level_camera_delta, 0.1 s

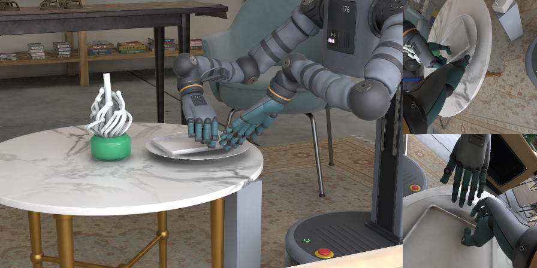R 10 458 1618, 0 100 0, 37 0 -93, 19, tips 17 20 106, 17 67 108, 6 43 74, -10 41 65, -21 39 59. L 140 448 1540, -5 94 -34, 72 -20 -66, 26, tips 55 -104 74, 26 -140 101, 4 -150 106, -17 -145 97, -40 -122 85. Camera 961, 0 25 97, 100 1 0

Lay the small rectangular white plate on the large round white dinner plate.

R508474506500500500494t501506500i501500500m500500500r500500501l500500500 L500500500500500500499t500500500i500497497m500497496r500500500l500500500
